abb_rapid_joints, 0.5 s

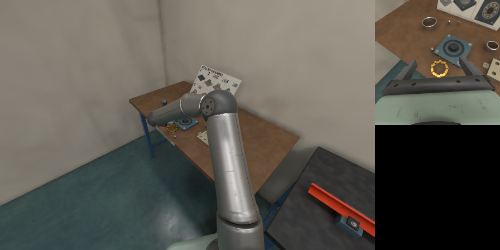R joints 6 43 38 94 -101 52 -68, 728 123 120, 75 -30 -59, -38 -93 0, 110. Torso joints 495. Base. Head -10 40. Camera 16 135 656, 75 -13 -64, -18 -98 0
MoveAbsJ [6.1,43.4,37.8,94.3,-101.2,51.8,-68.4], vmax, fine, tool0;
g_MoveTo 110.0;
Set_torso [495.1];
Set_base [0.0,0.0,0.0];
Set_head [-10.1,40.1];

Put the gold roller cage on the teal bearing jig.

MoveAbsJ [5.9,43.5,37.5,94.4,-101.4,51.6,-68.1], vmax, fine, tool0;
Set_torso [447.4];
